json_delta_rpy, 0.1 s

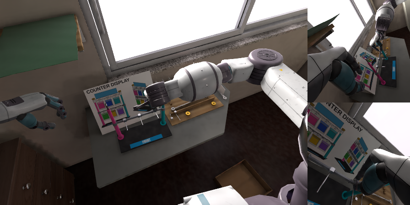R 644 204 205, 2 -13 -99, 100 7 1, 0, tips 22 42 154, 24 70 156, 9 55 80. L 508 584 419, 15 -14 -98, -69 70 -21, 24, tips 21 -35 153, 30 -80 155, 6 -80 155. Base. Camera 132 279 865, 63 -9 -77, -21 -98 -5

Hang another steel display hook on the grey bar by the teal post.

{"right": {"position": {"x": 0.4, "y": 0.7, "z": -0.2}, "rotation": {"roll": 0.4, "pitch": -0.4, "yaw": -0.3}}}
